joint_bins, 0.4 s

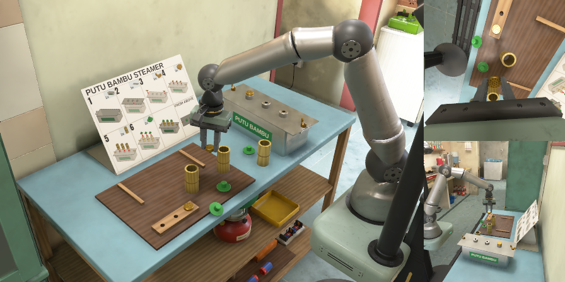R joints -41 21 -10 99 4 60 95, 462 271 169, 0 1 -100, 91 42 1, 28. Torso joints 422. Camera -256 1012 896, 57 -59 -57, -71 -70 2

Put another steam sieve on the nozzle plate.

156 114 109 143 131 129 125 0 128
